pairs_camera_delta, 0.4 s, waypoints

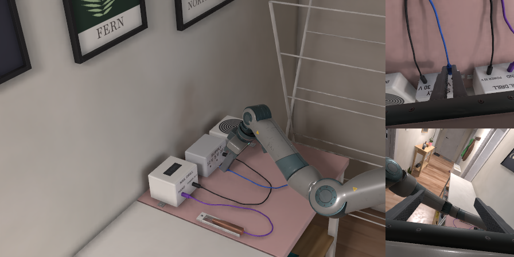R 610 -203 1384, -59 67 -46, -81 -50 31, 128. L 111 129 1754, -33 64 70, -56 46 -69, 11. Camera 1890, -6 -85 -52

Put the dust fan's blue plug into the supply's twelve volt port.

R: position x=+0 y=+0 z=+0 rotation rx=+0.0 ry=-0.1 rz=+0.1 | L: position x=-19 y=+4 z=+13 rotation rx=+0.1 ry=-0.6 rz=+0.1 grip=-11
